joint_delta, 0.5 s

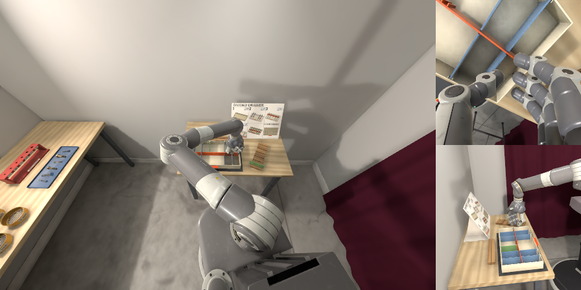R joints -38 88 -72 107 71 77 -19, 573 -153 108, 4 -11 -99, 33 -94 12, 12, tips 0 -19 176, 30 16 178, 0 17 178, -30 16 178. Torso joints 921. Base. Camera 12 136 979, 59 -17 -79, -28 -96 0

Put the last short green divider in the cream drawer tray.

R614462537586571463089501t500500500i500500500m500500500r500500500 B500500500
